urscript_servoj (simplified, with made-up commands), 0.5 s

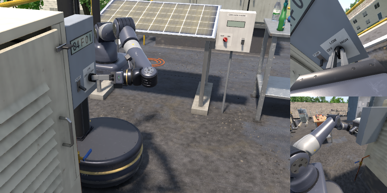R joints 51 79 29 -79 113 131, 256 -569 961, -97 -23 -5, -20 92 -33, 14. Torso joints 449. Camera 754 -1597 1425, -24 87 -44, 96 27 2
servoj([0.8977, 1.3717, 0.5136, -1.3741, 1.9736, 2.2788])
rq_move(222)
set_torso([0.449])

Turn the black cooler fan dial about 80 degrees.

servoj([0.8982, 1.3579, 0.5400, -1.3702, 1.9561, 2.2919])
rq_move(255)
